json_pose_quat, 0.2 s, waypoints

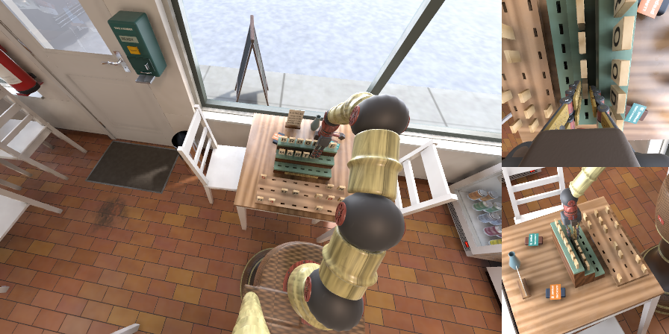R 699 -52 888, -1 0 -100, 100 0 -1, 19. Base. Camera 47 203 1757, 50 9 -86, 18 -98 0
{"arm": {"position": [0.699, -0.052, 0.888], "rotation": [0.005, -0.706, -0.708, 0.003], "gripper": 0.019}, "base": [0.000, 0.000, 0.000]}

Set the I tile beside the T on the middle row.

{"arm": {"position": [0.699, -0.052, 0.895]}}
